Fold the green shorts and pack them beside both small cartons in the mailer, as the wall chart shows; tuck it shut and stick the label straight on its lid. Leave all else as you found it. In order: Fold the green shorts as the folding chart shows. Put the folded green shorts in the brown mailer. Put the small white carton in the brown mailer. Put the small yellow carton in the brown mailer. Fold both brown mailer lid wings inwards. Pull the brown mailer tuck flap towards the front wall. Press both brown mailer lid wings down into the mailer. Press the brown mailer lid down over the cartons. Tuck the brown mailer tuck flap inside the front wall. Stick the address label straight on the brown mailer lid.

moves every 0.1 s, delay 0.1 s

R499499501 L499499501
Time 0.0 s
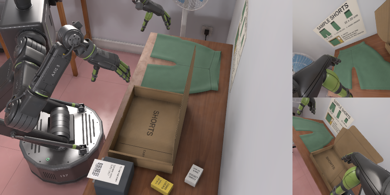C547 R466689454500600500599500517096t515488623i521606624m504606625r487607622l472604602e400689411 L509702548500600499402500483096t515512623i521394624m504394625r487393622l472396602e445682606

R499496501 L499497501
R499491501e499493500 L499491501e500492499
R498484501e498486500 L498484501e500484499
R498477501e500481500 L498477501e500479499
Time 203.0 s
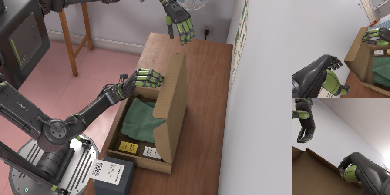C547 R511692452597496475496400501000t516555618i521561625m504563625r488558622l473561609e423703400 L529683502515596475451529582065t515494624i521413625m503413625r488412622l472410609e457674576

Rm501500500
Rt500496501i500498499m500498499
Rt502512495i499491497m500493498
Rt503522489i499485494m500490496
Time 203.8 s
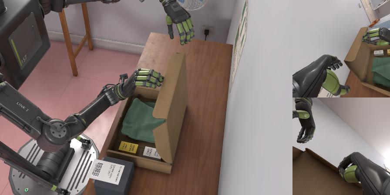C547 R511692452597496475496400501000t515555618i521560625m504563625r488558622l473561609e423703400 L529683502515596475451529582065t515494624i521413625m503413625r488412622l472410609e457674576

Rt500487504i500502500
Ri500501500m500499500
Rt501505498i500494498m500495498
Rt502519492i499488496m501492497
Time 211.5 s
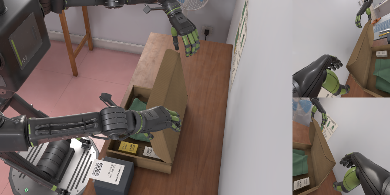C547 R510689397525596515582471549061t515509624i521584625m504585625r487586622l473584610e404646362 L534689491515596475451529582063t515492624i521415625m504414625r488414622l472413609e461675568

R499506510t500499500i500501500l500498500 L495506493m500501500
R498504508t500498500i500501500l499503499 L494504495
R497503505 L494503497m500501500
R497502504 L495502499
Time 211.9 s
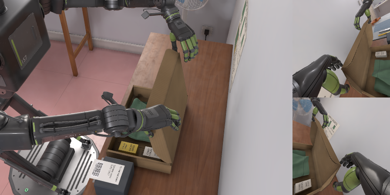C547 R510693401525596515582471549060t515509624i521584625m504585625r487585622l474582611e405647363 L532693487515596475451529582061t515491624i521416625m504415625r488415622l472413609e461677567

hold
L499499500
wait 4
L499499501
R499498501 L499499502
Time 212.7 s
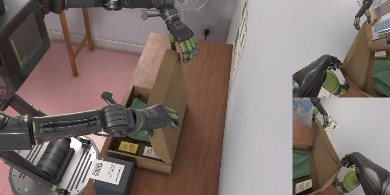C547 R509693401525596515582471549060t515509624i521584625m504585625r487585622l474583611e405647363 L532693487515596475451529582061t515491624i521416625m504415625r488415622l472413609e460678567

hold
hold
R498499501 L498499500
R496500505 L495499498
R495500508 L492500496
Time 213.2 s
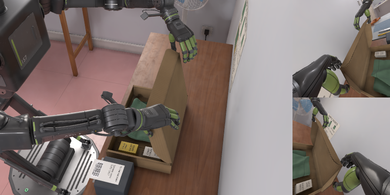C547 R509693402525596515582471549060t515509624i521584625m504585625r487585622l474583611e405647363 L531693487515596475451529582061t515491624i521416625m504415625r488415622l472413609e460678568

R495500508 L491501496
R495500507 L492501496t500499500
R495501507 L493500496
R496501506 L494500496
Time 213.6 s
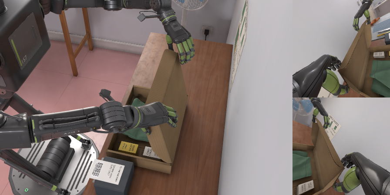C547 R508694405525596515582471549061t514508624i521584625m504585625r487585622l474583611e405646363 L529694486515596475451529582062t514492624i521416625m504415625r488415622l472413609e460678568

R496500506 L494501497t501498500
R496500506t501502500 L494501496t502498500
R497500507t502502500 L494501496t502497500
R497501507e503496503 L494500496
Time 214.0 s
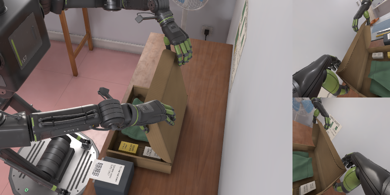C547 R506694407525596514582471549061t514508624i521584625m504585625r487585622l474583611e404645363 L526694484515596475451529582062t514492624i521416625m504415625r488415622l472413609e459679569

R497501507 L494500496t503497500
R497500506t503503500 L495500496
R497500506 L495500496
R497500506 L495500496t503497500
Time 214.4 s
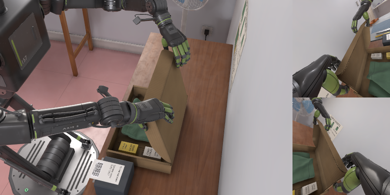C547 R506695409525596514582471549061t514508624i521584625m504585625r487585622l474583611e405643363 L524695483515596475451529582062t514492624i521416625m504415625r488415622l472413609e459680569

hold
R499499502t504503501 L498499499t503496500
hold
Lt503495501
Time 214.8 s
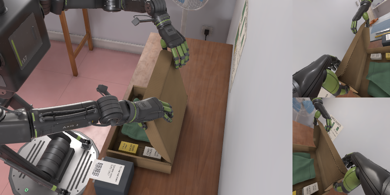C547 R505695411525596514582471549061t514508624i521584625m504585625r487585622l474583611e405643363 L523695482515596475451529582062t514492624i521416625m504415625r488415622l472413609e459680569

Rt504504500
Lt503495501
hold
Lt503496500
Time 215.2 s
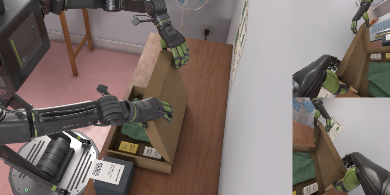C547 R505695411525596514582471549060t515509625i521584625m504585625r487585622l474583611e405643363 L523695482515596475451529582061t515491625i521416625m504415625r488415622l472413609e459680569

hold
Rt502502500r500497500 Lt502499500i500501500r500503500l500503500
R496500502r500499500 L496501501t500496500i500503500m500501500r500506500l500506500
R493502503t501501500r500497500 L493502502t500492499i500505500m500503500
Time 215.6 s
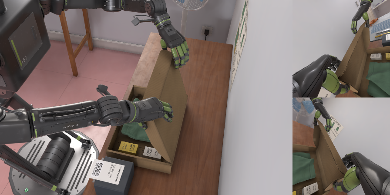C547 R505696411525596514582471549060t515509624i521584625m504585625r487584622l474583611e404643363 L523696482515596475451529582060t515491625i521417625m504415625r488418622l472416609e459680569

R490503503t501506500i500497500m500498500r500495500l499498498 L490504503t501486499i500507500m500504500
R489505502t501510500i500495500m500497500 L489505503t501490499i500504500m500502500
R487507502t502515499i500492500m500496500 L488506504t502502500i500497500r500497500l500496500
R486507503t502500500i500501500m500499500r500503500l499504499 L487508504
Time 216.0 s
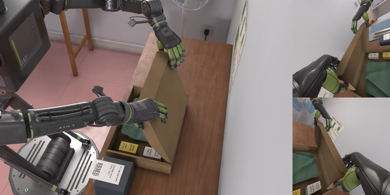C547 R501698411525596514582471549054t513513624i521581625m504582625r487579622l473581609e402642362 L519698483515596475451529582051t514485624i521420625m504418625r488420622l472419609e457681572

R486508504t502497500l500504500 L487509504t502504500i500497500
R487509504t502496500m500501500 L486509504t503502500i500499500
R486510504501500499500t502498500 L486511505499500499500
R485511504t503500500 L486511504i500501500
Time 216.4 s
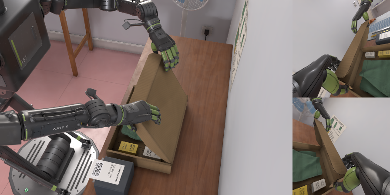C547 R495703413526595515582470549058t514509624i521582625m504582625r487583622l473585609e398641360 L513703485516595474452530582058t514491624i521417625m504418625r488417622l472415609e453684577

R485512504501500499500e494508495 L486511504499500499500t503498500
R486512504501500499500t503502500e492512493 L487512503498500499500t503498501
R487512503501500499500e493513494 L487512503t503497501
R488512504501500498500t503503500e494514494 L488512503499500500500e492502509
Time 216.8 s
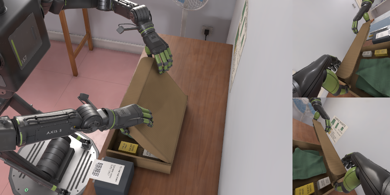C547 R489708414527595516581468549058t514509624i521582625m504582625r487583622l473585609e395645358 L508708486517595472452532582058t514491625i521418625m504418625r488417622l472415609e448687582

R489512503501500498500t504503500e493517494 L489512503498500499500t504496500
R490510503502500498500e492519494 L490511503
R491510502502500498500e493519495 L491511503498500499500
R492509502501500498500t504503501e495514497 L493509502497500498500t503497500
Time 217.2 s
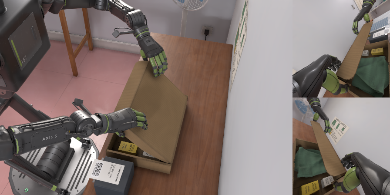C547 R485713415530594518581465548057t515510624i521582625m504582625r487583622l473585609e392651356 L504713488518594470453535581057t515489625i521418625m504418625r488417622l472415609e446687585

R494508502501500498500e495511497 L494508501
R494506502501500498500e496510498 L494507501498499500500
R497502501t503503500
L498501500500500500500
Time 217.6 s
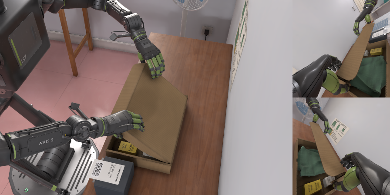C547 R483716416532593519579462548056t515511625i521583625m504582625r487583622l473585609e389656354 L502717488519593467453538579056t515489624i521418625m504418625r488417622l472415609e442689588

hold
Rt502503500 L499499500t502497500
R499499500
R498502501501501499500 L498502501499500499500
R496505501501501498500 L496506501498500499500t502497500
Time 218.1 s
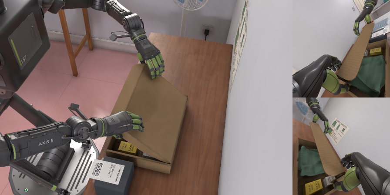C547 R483716416533592519579462548056t515511625i521583625m504582625r487583622l473585609e389656354 L502717488520592467453538580056t515489624i521418625m504418625r488417622l472415609e442689588

R494509501501500498500 L494509502498500499500i500501501
R493511501502500498500 L493511503498500498500
R493512501502500497500 L493513503497500498500
R493513501502500496500t502502499 L493514502496500498500
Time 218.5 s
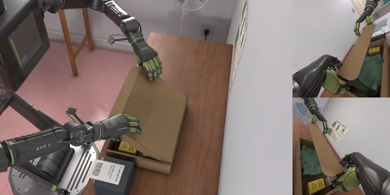C547 R480722416536591521578458546056t516512625i521583625m504582625r487583622l473585609e385665353 L499722489522590463454543578056t515489624i521417626m504418625r488417622l472415609e438690590

R493515502503500496500 L493516502496500498500
R493516501503500496500 L494517503496500498500i500502499
R494515500502500495500t501502500 L495517503496499498500
R494515500502500495500i500499500 L495516503496499498500
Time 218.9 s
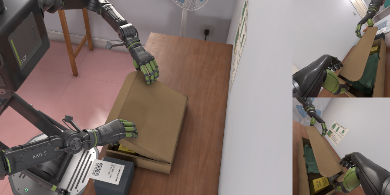C547 R478729416542587525575451545056t516511624i521583625m504582625r487583622l473585609e380675353 L497729490525587458456549575056t515489624i521417625m504418625r488417622l472415609e434693592

R495514501503500496500 L496515502496500498500t501497500
R497512500502501497500 L497514502497500498500
R498510500502501497500 L498511502498500498500
R498508500502500497500t501503501 L499509502498500498500
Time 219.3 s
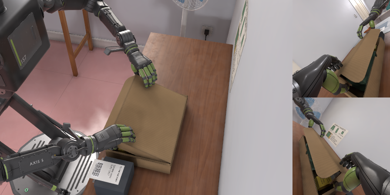C547 R476734416546584527573446543056t515511624i521582625m504582625r487583622l473585609e376682354 L495734491527584454457554573056t515488624i521417625m504418625r488417622l472415609e432694593

R498505500 L499506501t501498500
hold
R500499501 L500500500
Li499503500
hold
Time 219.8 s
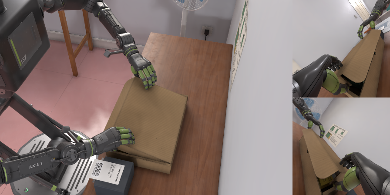C547 R476736416548583528572445542056t515511625i521582625m504582625r487583622l473585609e375686355 L495736491528583452458555572056t515489624i521417626m504418625r488417622l472415609e432694593

Li499503501
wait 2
R499499500i500501500m500501500 L500500501
R499498499t502502500r500501500l500501500 L500500502
R499498498 L501500504i500503499
R498497497t501501499i500501500m500501500r500502500l500501500 L501499505
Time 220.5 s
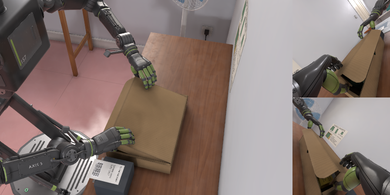C547 R476736416548583528571444543057t515511625i521583625m504583625r487583622l473585609e375686355 L495736491528583452458556572056t515489624i521417626m504418625r488417622l472415609e432694593

R498496497t501501499r500501500 L501500505
R498496498499500501500t501500499i500502500m500502500r500501500l500501500 L500500504i501503500
R497496499t500498500i500501500r500501500 L500499503
R496494499499501501500t499496501i500502500m500502500r500502500l500502500 L500499503
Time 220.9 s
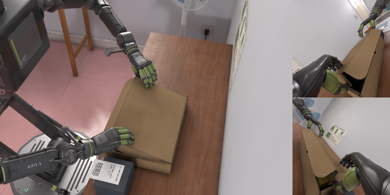C547 R475735415547584528572445543057t516511624i521584625m504584625r487584622l473587609e374683354 L496736493528583452458555572055t516488624i521417625m504418625r488417622l472415609e432691594

R494491501499504503500l500501500 Li500504500
R491489504498507505500t499497500i500502500m500502500r500502500l500502500 Lt499501500
R487487507497510507500r500502500 Lt499502500i499504500
R484485508496514508500t500498500i500503500m500503500r500503500l501500500
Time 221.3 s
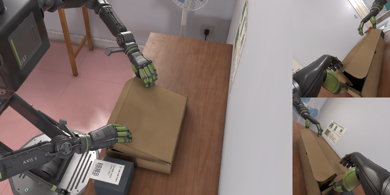C547 R471730416543588521580452537064t515507624i521586625m504586625r487587622l472589609e371684354 L496736493529583452458555572055t515488624i522417625m504418625r488417622l472415609e433690595

R485486508496516508500i500502500m500502500l500501500e500505501
R488489508497516508500t500498500l500501500
R492494512498515508500t500499500
R496498517498514506500i500501500m500501500l500501500
